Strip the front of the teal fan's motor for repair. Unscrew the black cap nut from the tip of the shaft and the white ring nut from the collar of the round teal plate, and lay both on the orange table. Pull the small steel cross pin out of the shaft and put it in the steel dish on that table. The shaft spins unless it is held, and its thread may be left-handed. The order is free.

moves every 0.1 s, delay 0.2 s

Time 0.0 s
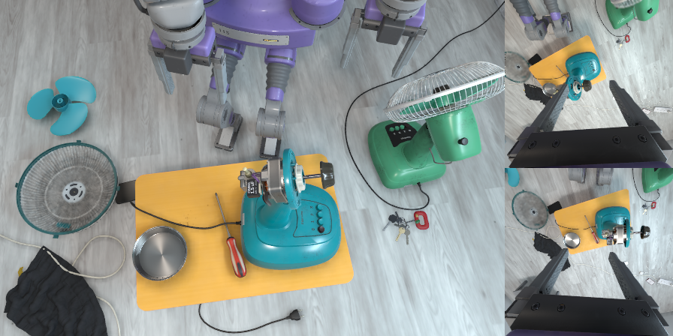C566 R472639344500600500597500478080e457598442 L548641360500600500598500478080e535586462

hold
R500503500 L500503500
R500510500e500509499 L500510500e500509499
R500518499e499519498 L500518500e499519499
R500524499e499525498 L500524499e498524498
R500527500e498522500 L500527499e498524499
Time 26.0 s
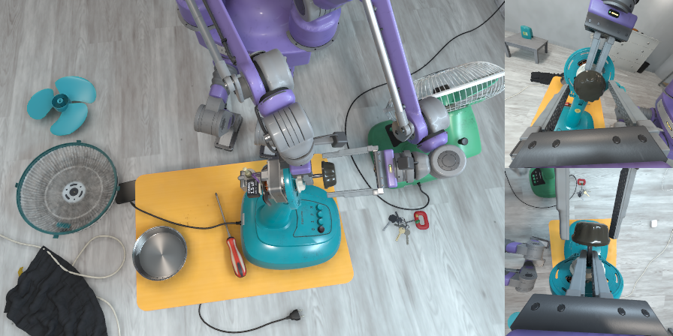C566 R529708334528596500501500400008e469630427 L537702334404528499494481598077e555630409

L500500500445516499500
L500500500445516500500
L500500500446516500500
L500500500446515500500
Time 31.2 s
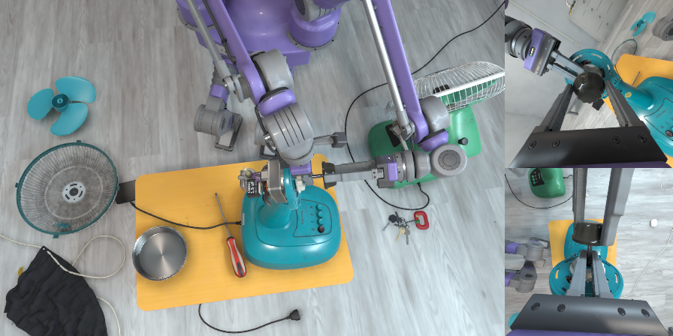C566 R529708334528596500500500400008e469630427 L537701334404527500518563576063e555629409

L501504498555483499500
L501504498555484499500
L501504499555484499500
L501504499555485499500
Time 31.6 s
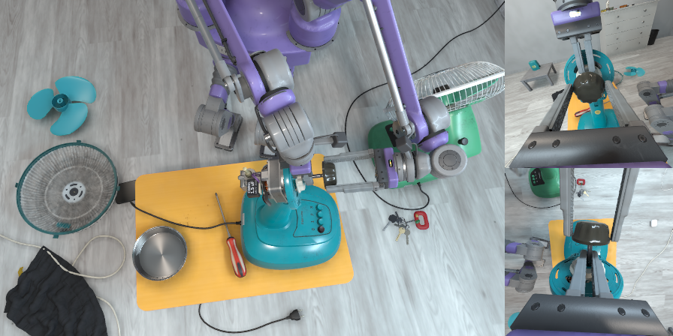C566 R529708334527596500501500400008e469630427 L537701334403526499496488599063e555630409

L501504500555485499500
L501504500555485499500
L501503501555486499500
L501503501555486500500
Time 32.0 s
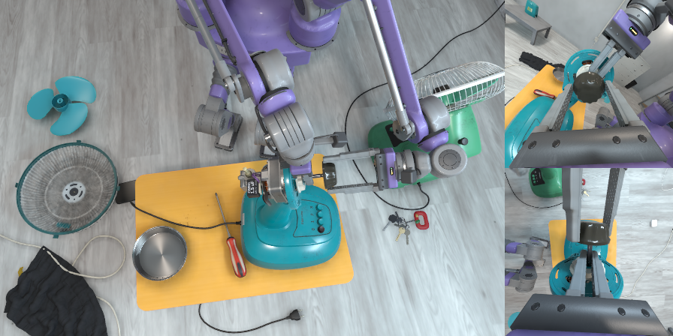C566 R529708334527596500501500400008e469630427 L537701333404527498477421557063e555629409

L501502501551486500500
L500502501532491500500
L500501501512497500514
hold
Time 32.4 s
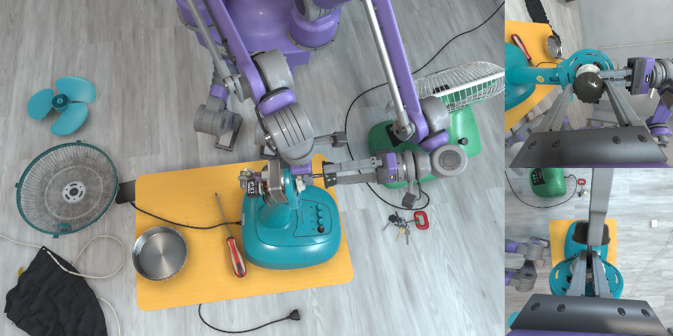C566 R529708334527596500502500400008e469630427 L537702334404527498473404491063e555629409

hold
hold
hold
hold
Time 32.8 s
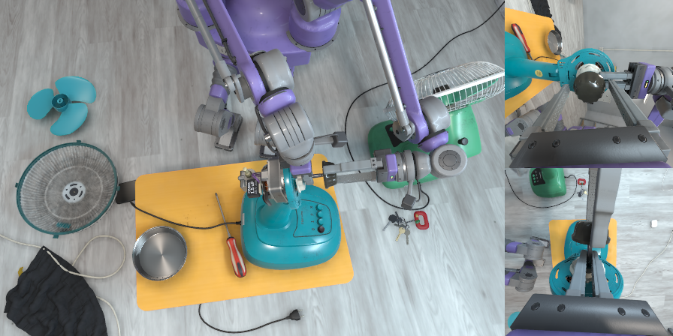C566 R529708334527596500502500400008e469630427 L537702334404528499473404489077e555629409

L500500500478506500500
L500500500457512500500
L500500500448515499500
L500500500447515499500
L500500500447515500500
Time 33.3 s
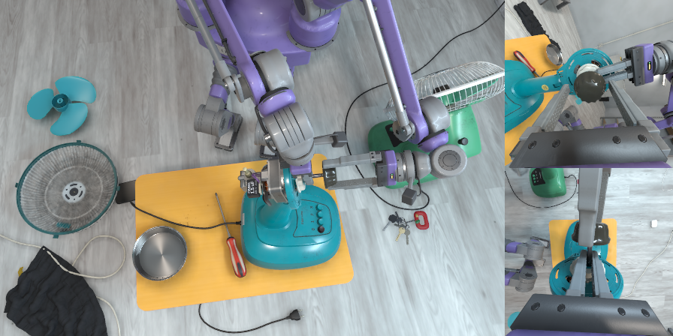C566 R529708334527596500502500400008e469630427 L537702334404528499474412540077e555629409

L500500500447516500500
L500500500447516499500
L500500500447515499500
L500500501448515500500
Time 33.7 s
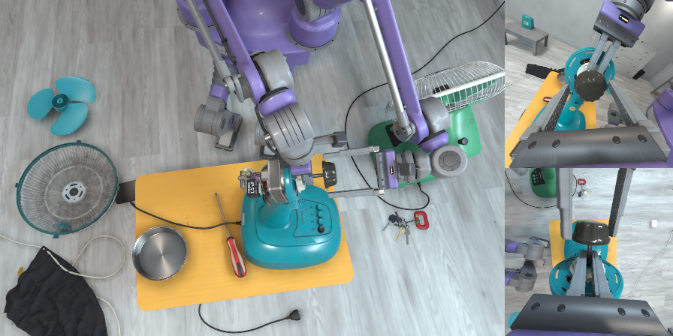C566 R529708334528596500502500400008e469630427 L537702334404528499490468594077e555630408

L500500501448515500500
L500500500447515500500
L500500500447515500500
L500500500447515499500
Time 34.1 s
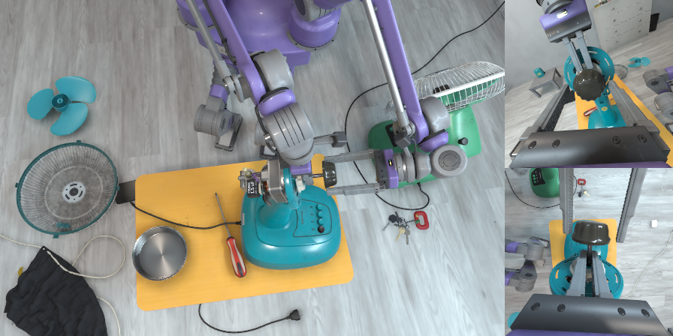C566 R529708334528596500502500400008e469630427 L537702334404527499511543589077e555630409

L500499500447515499500
L500499500447516499500
L500500500447516500500
L499500500447515500500
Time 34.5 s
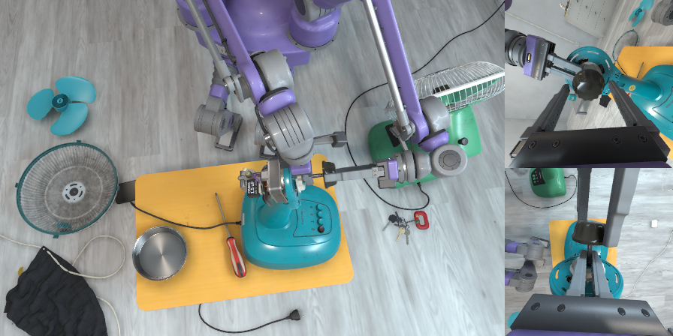C566 R529708334528596500502500400008e469630427 L537702334404528499526592529077e555629409

L499500500447515500500
L500500500447515499500
L500500500447515499500
L500500501448515499500
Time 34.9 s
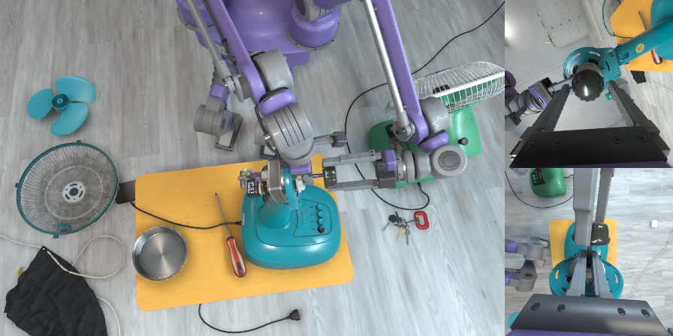C566 R529708334528596500502500400008e469630427 L537702334404527499524583451077e555630408

L500500501451514500500
L500500500469509500500
L500500500488503500500
hold
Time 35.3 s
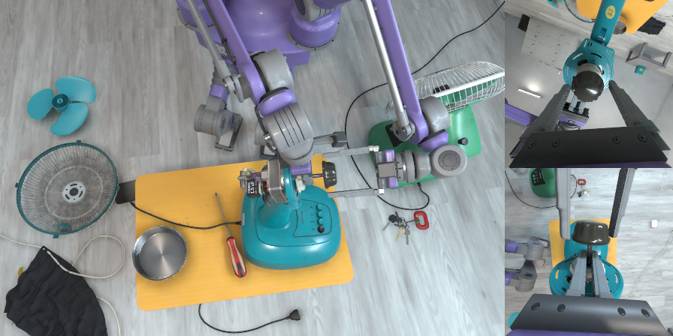C566 R529708334528596500502500400008e469630427 L537702334404527499511535407077e555630408

L500500500500500500460
L500500500500500500460
L500500500500500500460
L500501498500499499460
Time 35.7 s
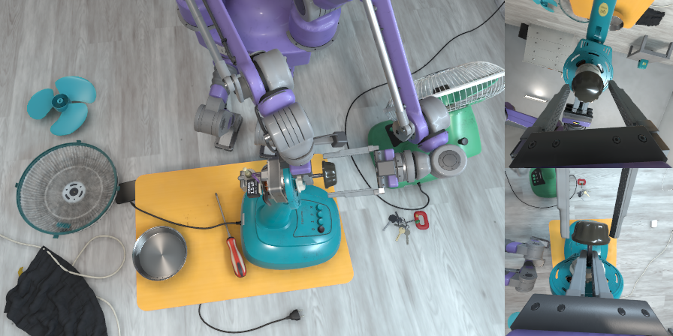C566 R529708334528596500501500400008e469630427 L537702334404527499510533406063e555629409

L500501498500499499490
L500501498500499500490
L500501498500499500490
hold
hold
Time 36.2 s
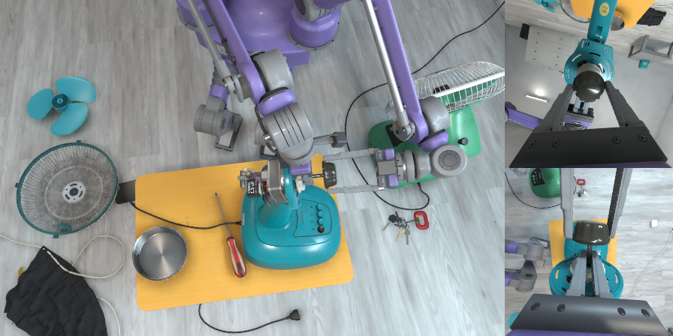C566 R529708334528596500501500400008e469630427 L537702334404527499510533406062e555630409

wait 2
L501501498522493499500
L501501498544487499500
L501501498553484500500
L501501498553484500500
L501501498553484500500
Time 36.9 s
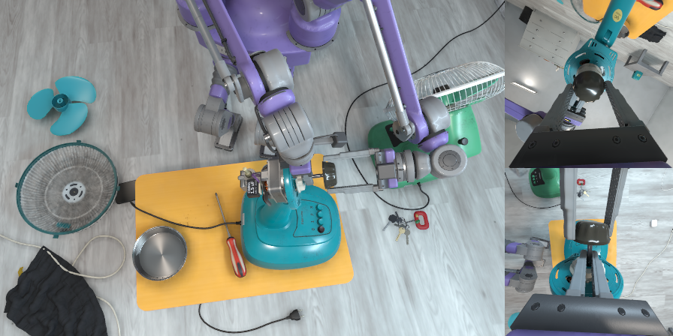C566 R529708334528596500501500400008e469630427 L537702334404527500519567429062e555630408

L501501498553484500500
L501501498554484500500
L502501498554484500500
L502501498554484499500
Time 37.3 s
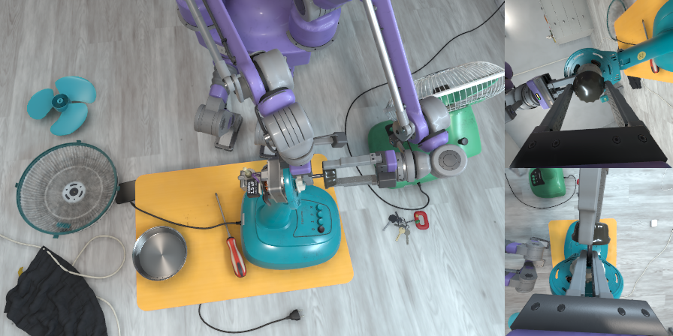C566 R529708334528596500501500400008e469630427 L537702334404527499527596501062e555630409

L502501498554484499500
L502501498554484500500
L502502499553484500500
L502502499553485499500
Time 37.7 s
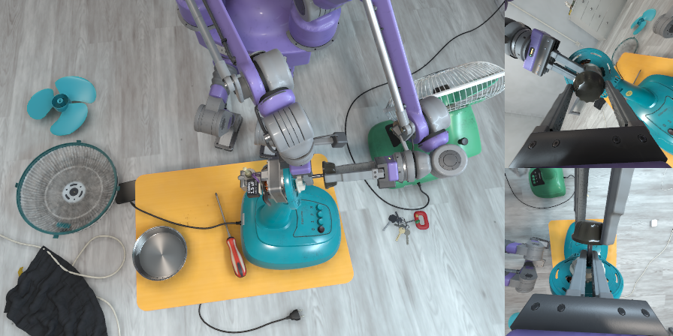C566 R529708334528596500501500400008e469630427 L537702334404527499518566573062e555629409

L502502499554485499500
L503502499554485499500
L503502499554485500500
L503501499554485500500
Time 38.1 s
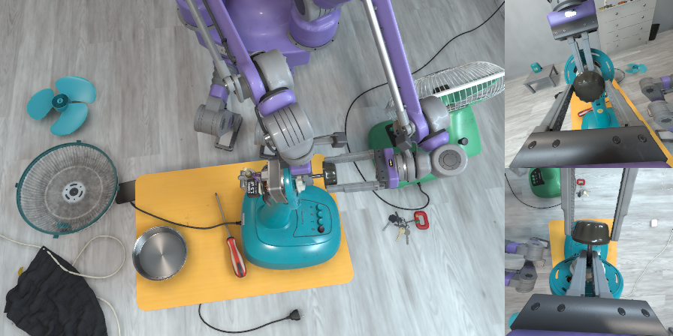C566 R529708334528596500501500400008e469630427 L537702334404527499497495600062e555629409

L503501500554485500500
L503501500554485500500
L503501500554485500500
L503501500554485501500
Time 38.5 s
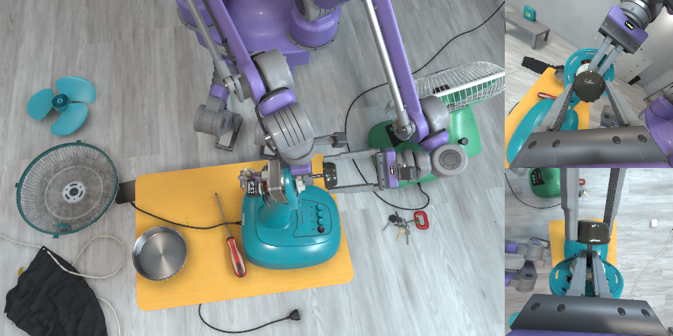C566 R529708334527596500501500400008e469630427 L537702334404527498478427564062e555629409

L502500500550486501500
L501501500532491500500
hold
L500500500502499499500
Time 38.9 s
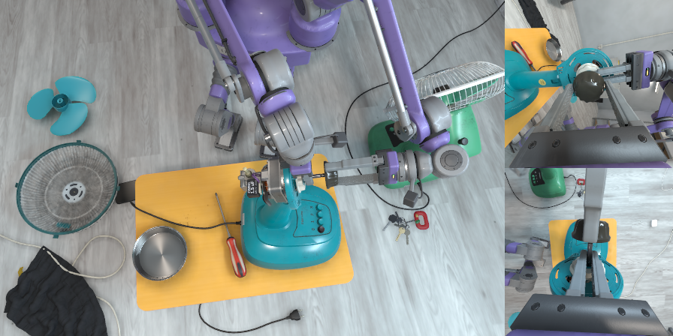C566 R529708334527596500501500400008e469630427 L538702334404527499473404494062e555630408

hold
L500500500500500500500
hold
L501500500
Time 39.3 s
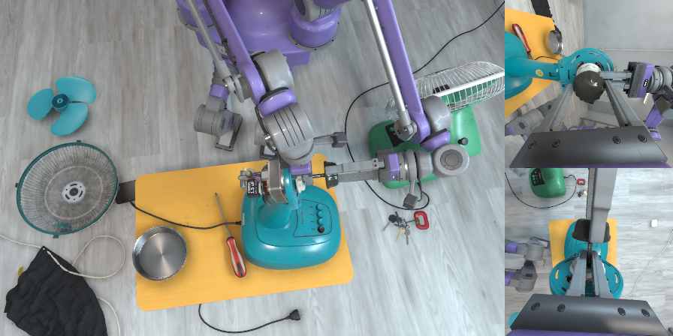C566 R529708334527596500501500400008e469630427 L538702334404528499472404489062e555629409

L507499500
L514497500499500499500
L519498502498501496500
R499500501500500500514 L518502506496501492500
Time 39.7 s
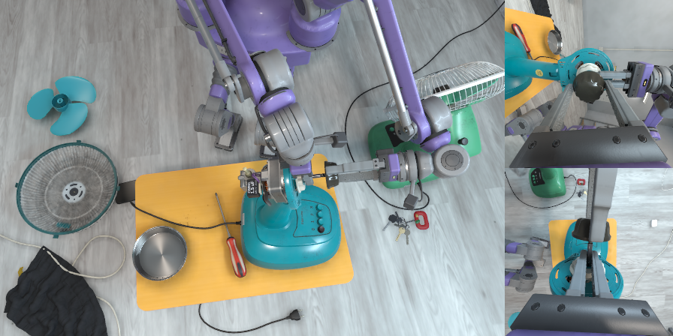C566 R529708334528596500501500400008e469630427 L540701334404527499473404489062e556630409

L512512512495502489500
L508522518494503487500
L505529523493505485500
R500499500 L503532526492506483500
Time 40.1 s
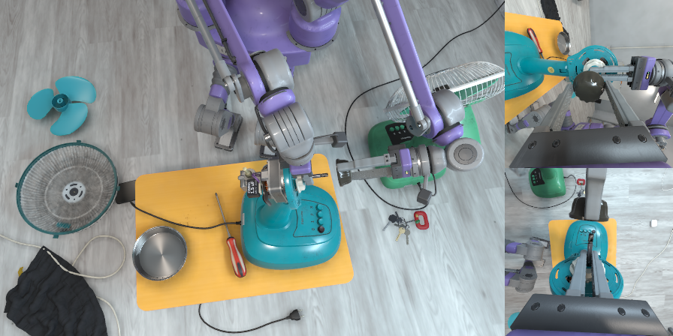C566 R529708334527596500501500400015e469630427 L546705337408539499461408496062e556627412

R500497500 L502534527492506482500
R499494500 L502534526492506482500
R498493500 L501534525493507483500
R497492500 L499534525494507483500
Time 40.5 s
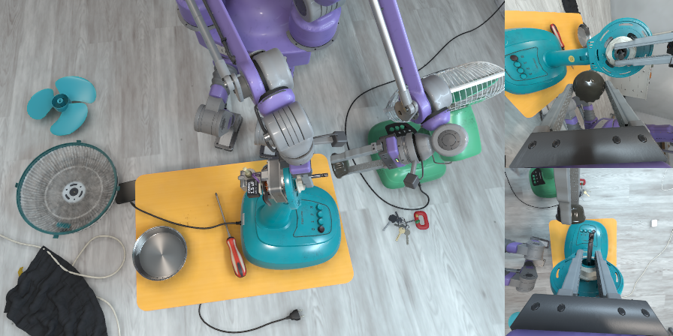C566 R529707334527596500501500400022e469630428 L547719348420560500440421510062e551622418

R498492500 L498534525494508483500
R498493500 L498533525494508482500
L497533524495509482500
L496533523496509483500
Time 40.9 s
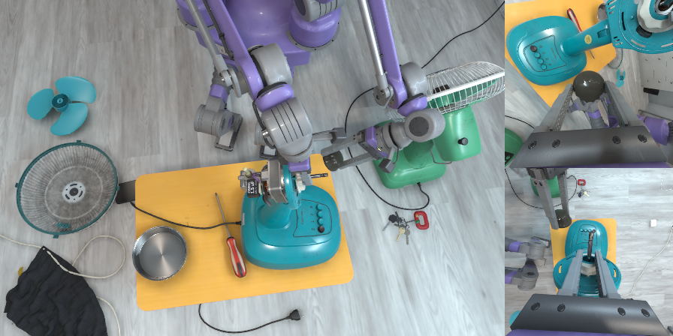C566 R528704334528596500501500400022e468629428 L547733359438578501424439524062e546618423

R500500500 L494533523496509483500
L494532523496509483500
L493530521497509484500
L494526518498508486500
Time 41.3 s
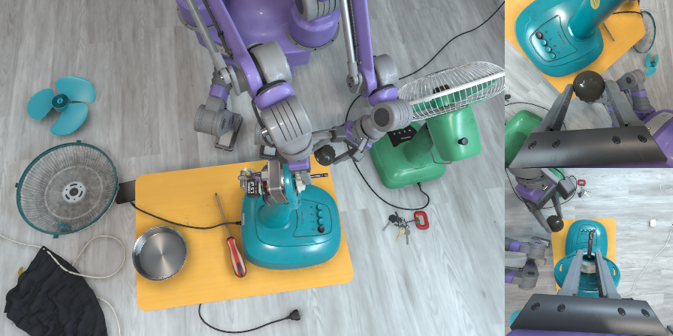C566 R528703334527596500501500400022e468629428 L545748369460592502416462538062e542617426

L496516510499505491500
hold
hold
hold
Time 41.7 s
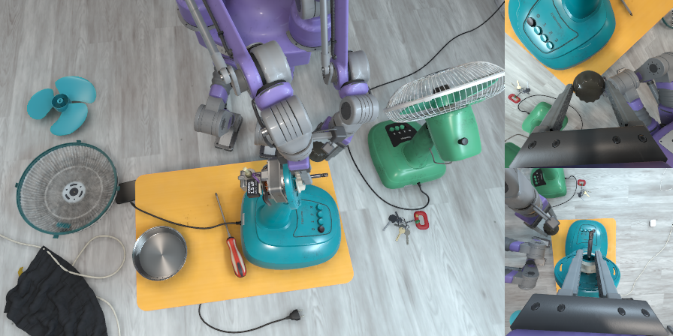C566 R528703334527596500501500400022e468629428 L543757375476597503415478547062e540617425

R500501499500500500495 L500500501
R501502499
L500500500
hold
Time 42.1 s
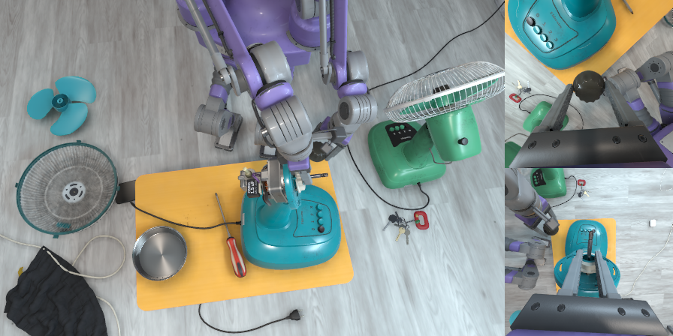C566 R528703334527596500501500400017e468630428 L543757375476597503415478547062e540617425

R500500500500500500483
hold
hold
hold
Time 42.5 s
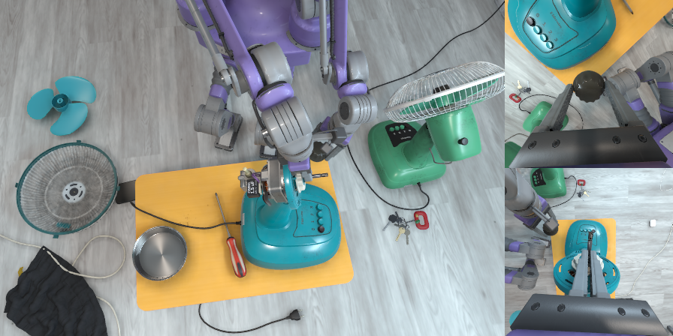C566 R528703334528596500501500400001e468630428 L543756375476597503415477547062e540617425

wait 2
R499498500
R498495500
R498493500
R498493500
R497491500
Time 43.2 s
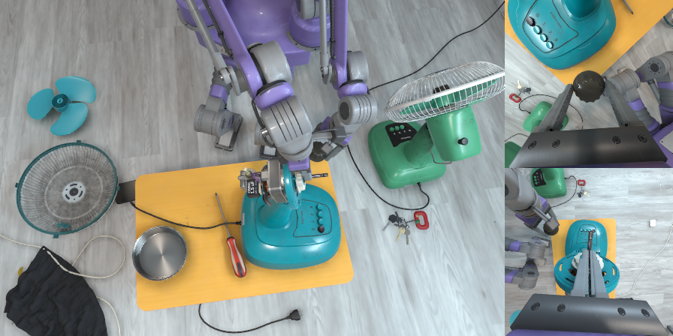C566 R527702334528596500501500400001e468629428 L543757375476597503415477547062e540617425

R496487500 L498500500
R494478500 L490502502499504499500
R491469500 L480504505498509498500
R487462500 L471506507497512498500
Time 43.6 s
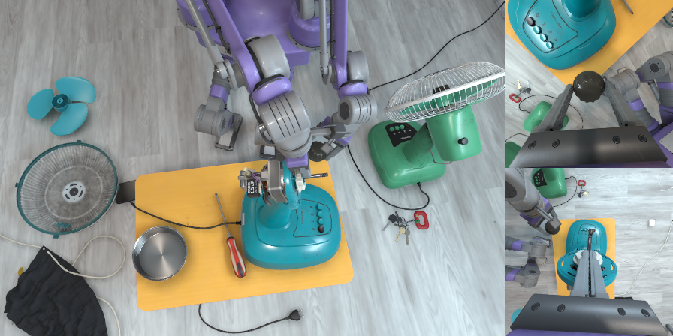C566 R526697334527596500501500400001e467628429 L542757375476597503415478548062e540617425

R484460499 L466507507496514498500
R480469497 L464507507496514497500
R475481495 L464508507497515497500
R468495493 L464509506497515497500
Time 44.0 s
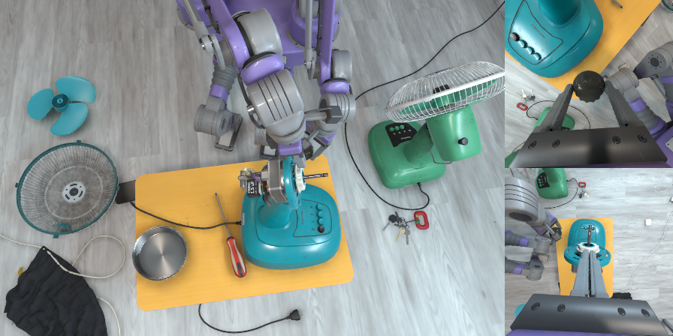C566 R520681334527596500501500400001e466628429 L529759378481598502425484564062e536617425

R462505491 L464510505497515498500
R456514489 L464512503497515498500
R452520487 L465514501498515497500
R450524487 L466516499498515497500
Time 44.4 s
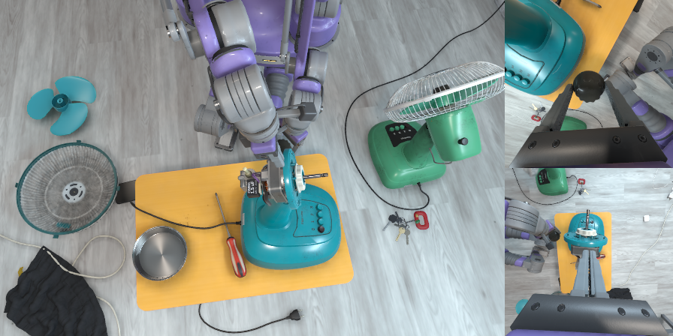C566 R506680330528596500501500400001e461627429 L514763381486599502440490579062e531620422

R451525487500500501500 L467518498498515497500
R453527488 L468520496498515497500
R454530488 L469521493499515497500
R455534489 L471523492499515497500
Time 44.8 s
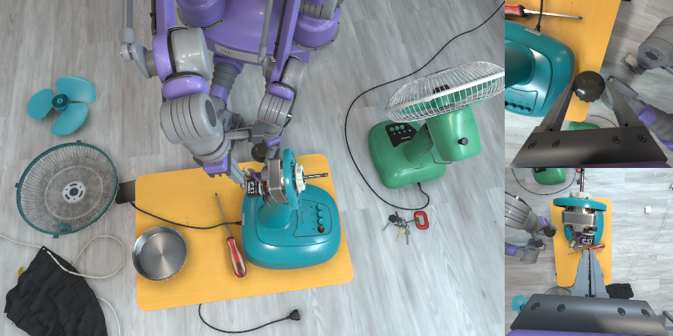C566 R485690325527596500501500400001e455629427 L499771380491600501459495591062e522626414

R457536490 L473524491499515497500
R460538490 L477527491499515497500
R462539490 L481530492499514497500
R464542491 L488534495499512497500
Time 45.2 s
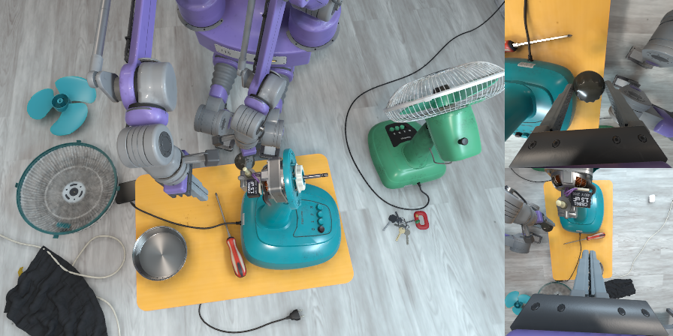C566 R466705320527596500501500400001e450633422 L487781376496600501480498598062e512637406

R466544492 L494536497499509498500
R469546493500500501500 L498534499
R470547493 L499531500
R471547494 L500524500
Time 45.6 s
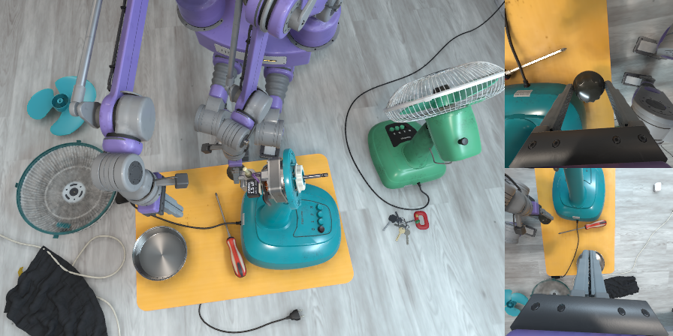C566 R451723316527596500501500400001e445641416 L483796374500600500496500600062e505651398

R471547494 L500517500
R472548493 L500510500
R473549493 L500507500
R476550495 L500505499
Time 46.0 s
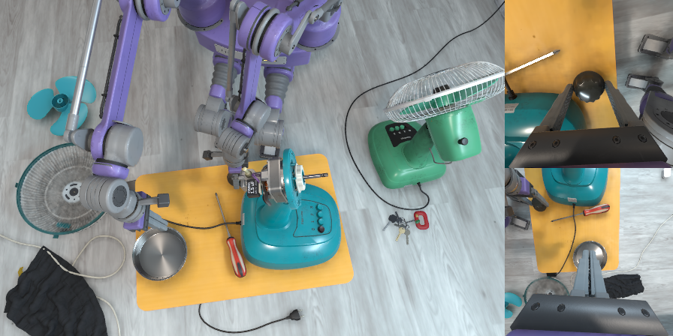C566 R438744313527596500501500400001e439653409 L483805374500600500496500600062e503659395

R480551496 L500505499
R485552496 L500505500
R489552497500500501500 L500505500
R493546499 L500503500
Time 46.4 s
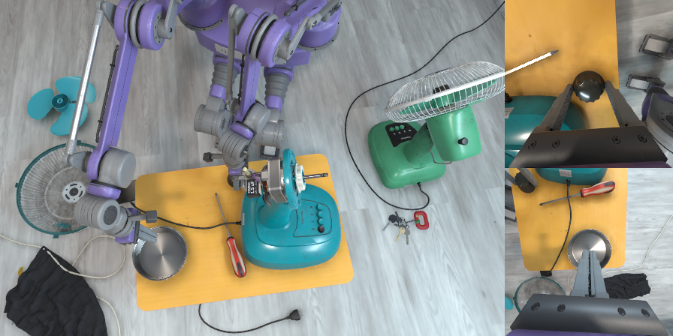C566 R429766311527596500501500400001e435668404 L483807374500600500496500600062e502661394

R496536500
R499520500
R500507500
hold
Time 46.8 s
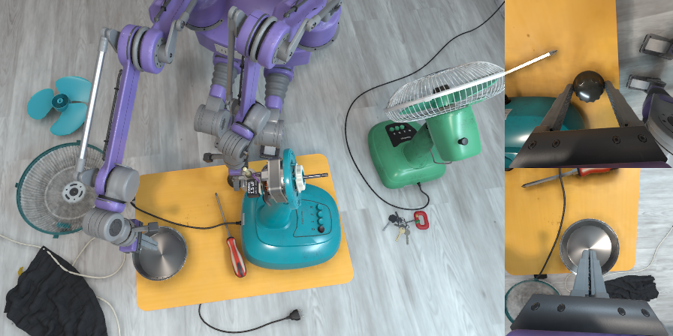C566 R426783311526597500501500400001e433680401 L483808374500600500496500600062e502661394

hold
R500513499 L500502500501500500514
R500527499 L500501500
R499532499
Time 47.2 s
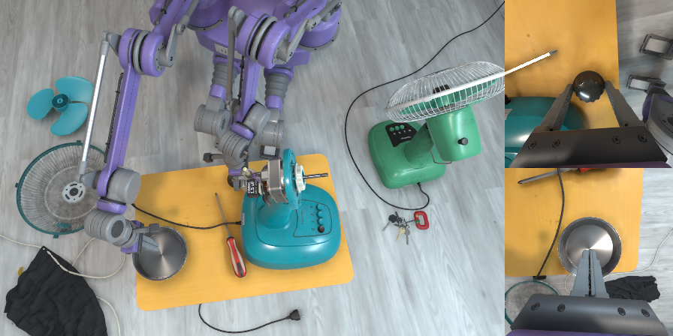C566 R426784311526597500501500400001e433681401 L483808374499600500496500600062e502661394

R499529499 L500499500
R500522500 L500486500
R500514500 L500470500
R500508500 L500457501500501503500
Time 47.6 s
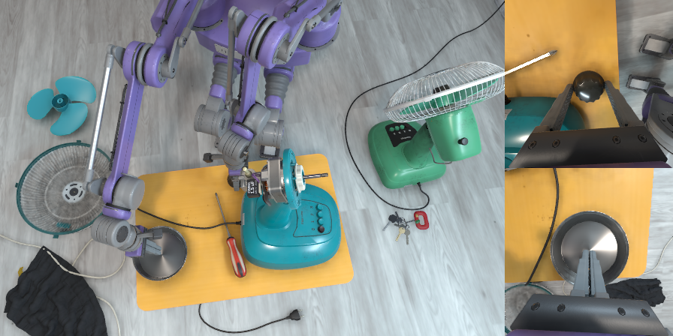C566 R426797310526597500501500400001e433692400 L483807374500600500496500600071e503659395

R500506500 L501452501499501506500
R500504500 L507453502499501509500
R500501500500500500512 L515458504500501511500
R500500500 L525464507500501513500
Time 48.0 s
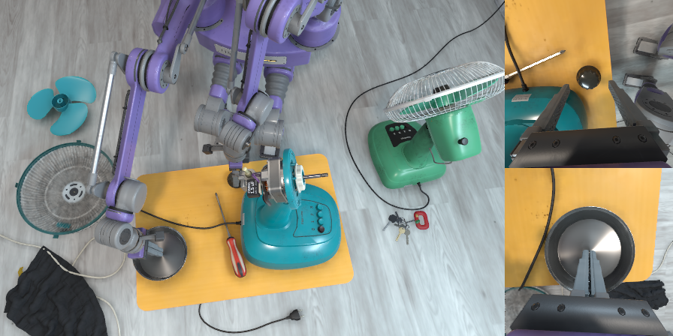C566 R426801310526597500501500400001e433695400 L483789374494600500497500600076e511640403

L534467509500501514500
L540467509499502514500
L542467507499502514500
L542466504499501515500
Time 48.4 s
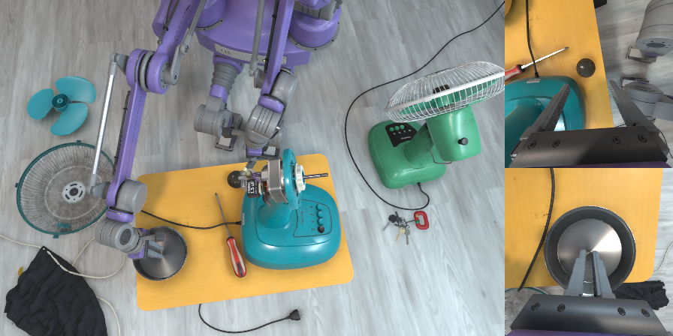C566 R426801310526597500501500400013e433695400 L495773378475597500499500600076e526627412

L543465500499501515500
L543465498499502514500
R500499500 L542465495500502514500
R499494500 L541464493500502515500
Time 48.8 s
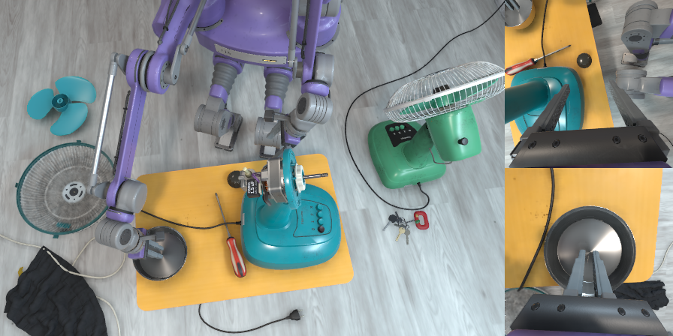C566 R426801310526597500501500400013e433695400 L513758379454589499500501600076e538619422

R498487500 L541463490499501515500
R496478501 L541463488499501514500
R494470501500500500527 L539463485499502514500
R491462501 L535461479499502515500
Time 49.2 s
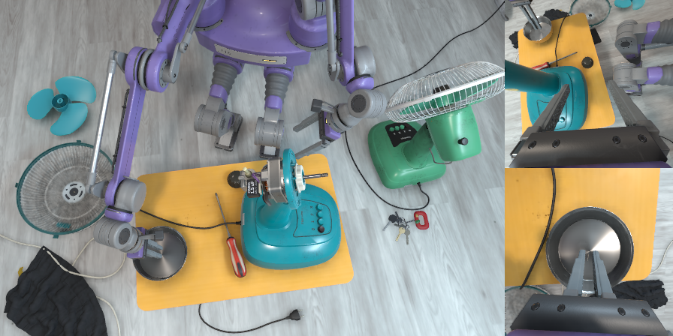C566 R425797310526597500501500400013e433690400 L531742376436577498502504600076e544617426

R488457502 L531460474500501515500
R483455504 L525460468500501515500
R481457505 L518461462499501515500
R482464505 L509462457499501515500
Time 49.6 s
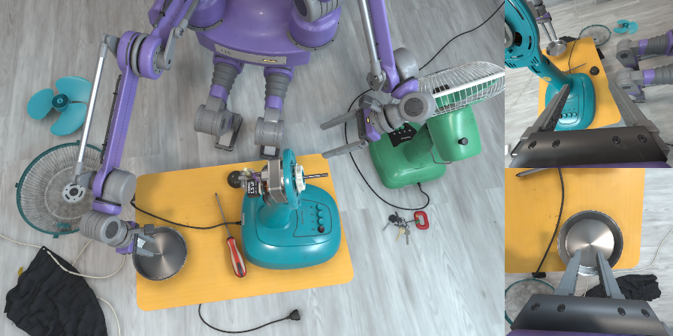C566 R421780311526597500501500400040e431677403 L546725367421561498503506600076e551619422

R486473504 L502464454500501515500
R491485503 L495468453499501514500
L491472455499501513500
L489479464499500511500
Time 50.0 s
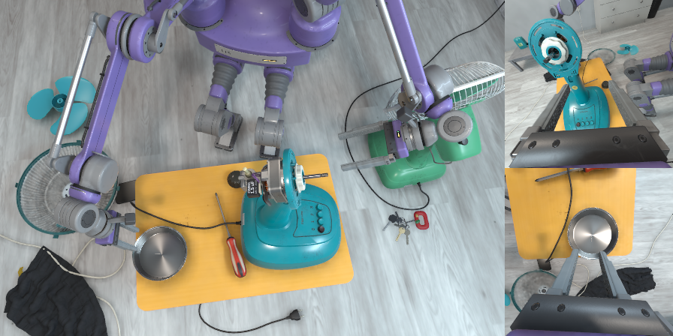C566 R414766313526597500501500400040e429669405 L549709348410543499503508600076e556625414

L489487475499500508500
L489494487499500506500
L490498494500500504500
hold
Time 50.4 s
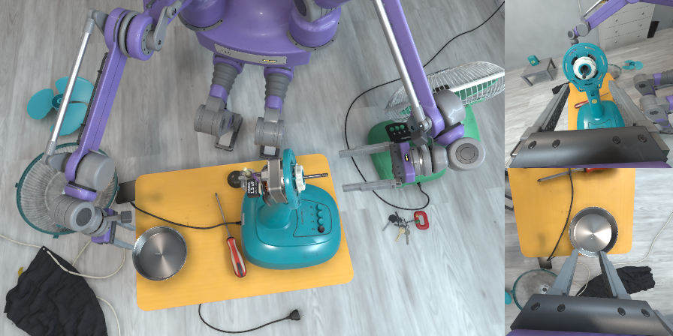C566 R414766313526597500501500400040e429669405 L545701335405530499503510599076e557630409

L498501500
hold
hold
hold
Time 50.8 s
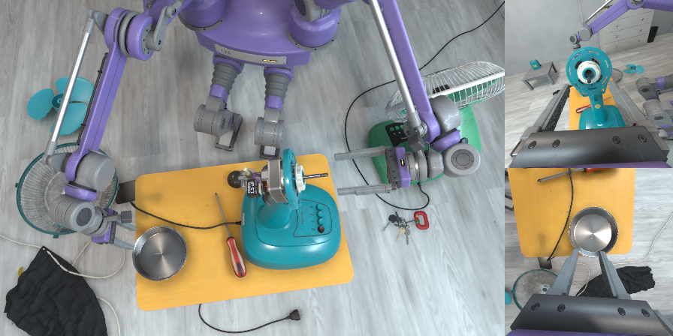C566 R414766313526597500501500400040e429669405 L543701334404528499502510599076e557630408

L489502500
L478505500
L470507500
L469508500
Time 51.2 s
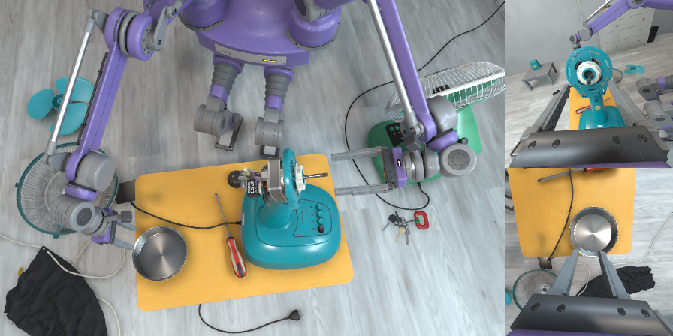C566 R414766313526597500501500400040e429669405 L538702334404528499502510599076e555630409

L473507499500499500500
L479506499
L485504500
L489503500
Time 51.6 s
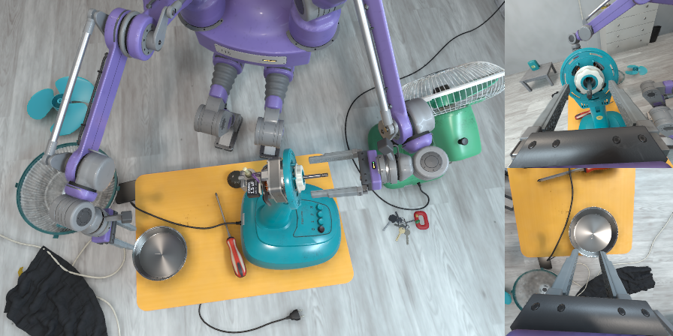C566 R414766313526597500501500400040e429669405 L527705334404528499501510599076e551629409

hold
L498501500
L500500500
L500500500500500500460
